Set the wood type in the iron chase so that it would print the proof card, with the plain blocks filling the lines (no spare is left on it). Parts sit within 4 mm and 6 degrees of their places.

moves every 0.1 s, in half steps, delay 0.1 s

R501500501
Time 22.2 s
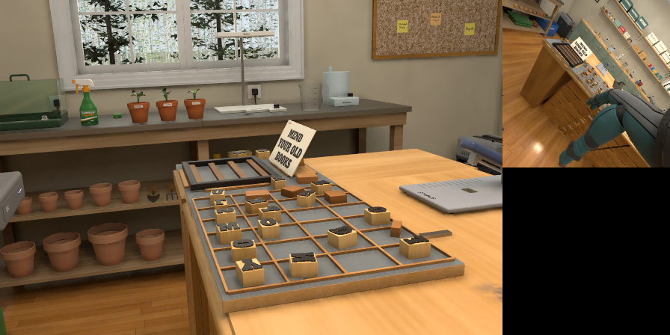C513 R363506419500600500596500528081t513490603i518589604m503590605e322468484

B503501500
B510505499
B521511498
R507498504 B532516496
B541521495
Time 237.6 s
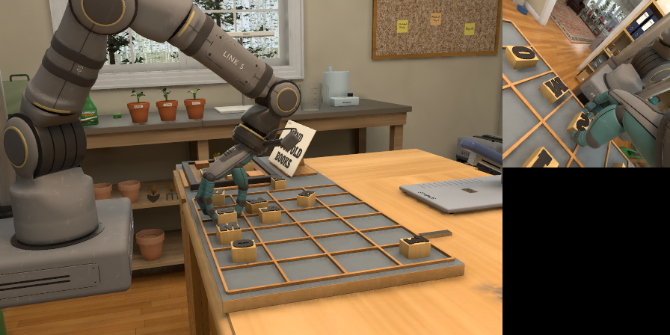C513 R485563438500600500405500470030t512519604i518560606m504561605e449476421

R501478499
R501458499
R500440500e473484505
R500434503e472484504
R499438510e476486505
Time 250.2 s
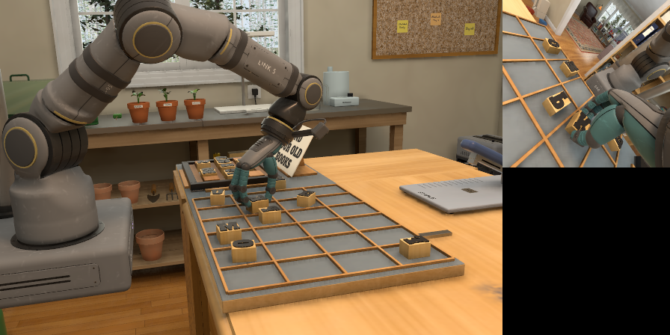C513 R499561452500600500410500456030t513518604i518560605m503560605e462486425

R497432503
R496438507
R489454526501502499500
R478474553501504499500
R464490585501508496500
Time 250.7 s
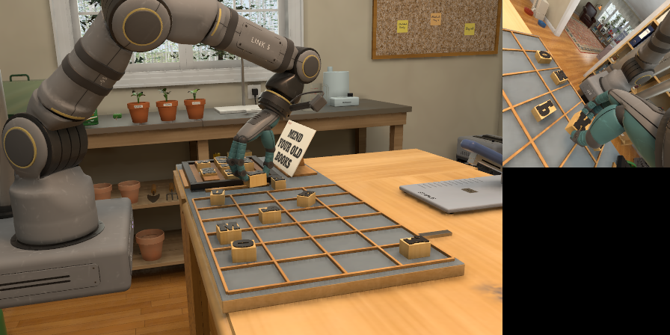C513 R498549454500600500410500456030t513518604i518560605m503560605e458482426

R452498612501510496500
R446498630503512494500
R440498639503512494500
R438498642504512496500
R438500642504514496500
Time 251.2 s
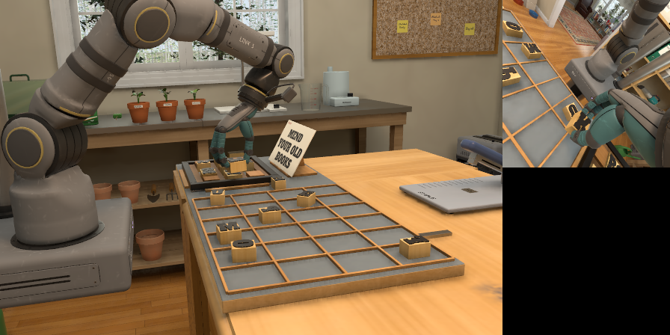C513 R486549481505600501407505463029t513518604i518560605m503560605e458481436

R439498643504514496500
R440498642504514493500
R442502640504514493500
R440508636503512494500
R446516625503512494500
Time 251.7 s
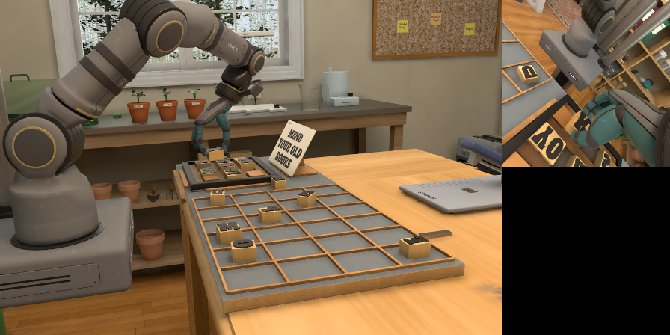C513 R474549510509600502404509473029t513518604i518560605m503560605e460485451

R455522603501510496500
R470526573503508497500
R483524542
R493518519
hold
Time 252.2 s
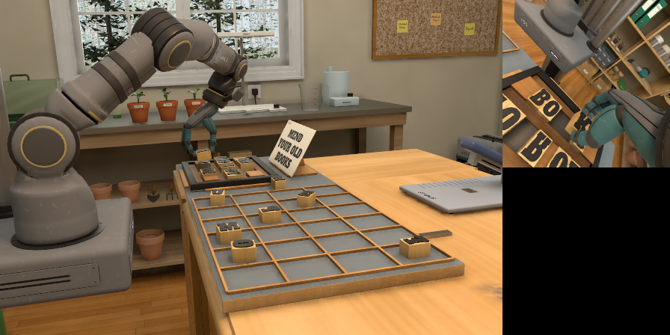C513 R467553525511599502403511477029t513518604i518560605m503560605e460490461

R501502499501500499500
hold
hold
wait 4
R503504500
R503512500499502499500
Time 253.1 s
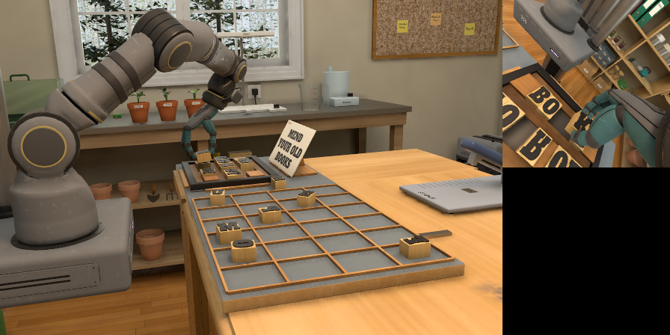C513 R467554526512599503403512477029t513518604i518560605m503560605e460490461

R503522500
R501528499
R501526499
R500520497
R499512499
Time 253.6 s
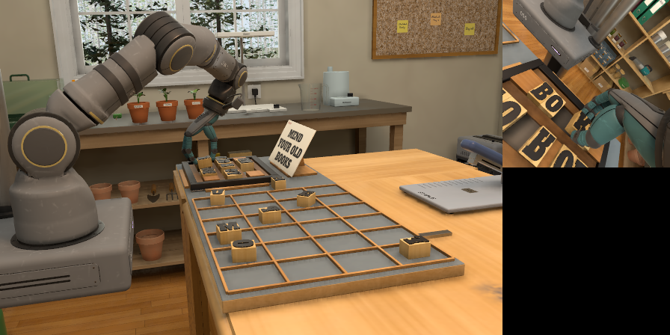C513 R468559526512599502403513478029t513518604i518560605m503560605e461492462

R497506497
R500506500499500507500t500513497
R501506501496500513500
R506508505496500519500
R506506505496500519500
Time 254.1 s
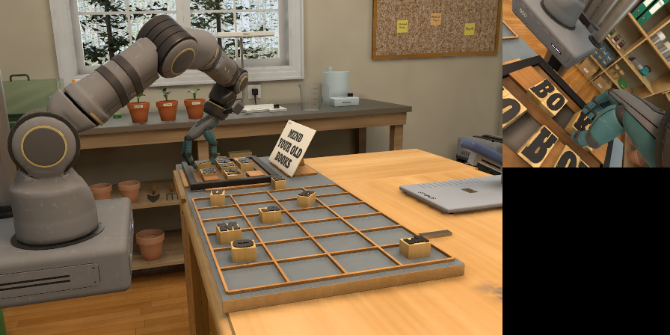C513 R467561526508600501403508478029t512518604i518560605m503560605e463495464

R506504503498500514500
R503502500
hold
hold
hold
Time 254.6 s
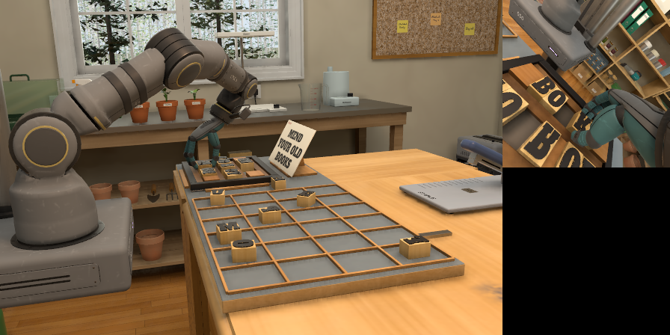C513 R468562527501600499402500478029t512518604i518560605m503560605e464498465

Rt500510498i499494499m500496499
Rt500503500i500498500m500499500
Rt500499500i500501500m500501500
Rt500499500i500501500m500501500
Rt500498500i500502500m500502500
Rt500498500i500502500m500503500
Ri500502500
hold
Ri500501500
Ri500501500
